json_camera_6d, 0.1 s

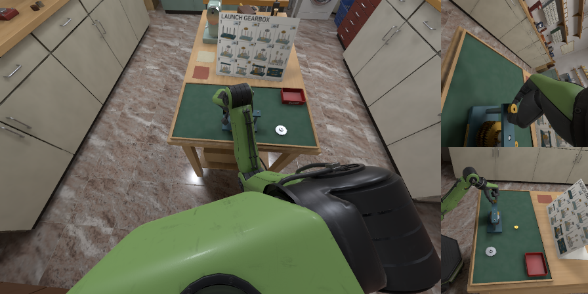R 25 -171 660, 30 15 94, -74 -58 33, 8, tips 15 31 124, 15 64 125, 7 44 66, -10 41 58. Base. Camera 639, 0 -45 -89
{"arm": {"position": [0.025, -0.171, 0.660], "rotation": [-0.597, 0.800, 0.061, -0.744, -0.581, 0.329], "gripper": 0.008, "thumb": [0.015, 0.031, 0.124], "index": [0.015, 0.064, 0.125], "middle": [0.007, 0.044, 0.066], "ring": [-0.010, 0.041, 0.058]}, "base": [0.000, 0.000, 0.000]}

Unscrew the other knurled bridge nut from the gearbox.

{"arm": {"position": [0.024, -0.170, 0.659], "rotation": [-0.357, 0.920, 0.162, -0.866, -0.391, 0.313], "gripper": 0.000, "thumb": [0.015, 0.035, 0.123], "index": [0.015, 0.060, 0.124], "middle": [0.007, 0.044, 0.067], "ring": [-0.010, 0.040, 0.058]}, "base": [0.000, 0.000, 0.000]}
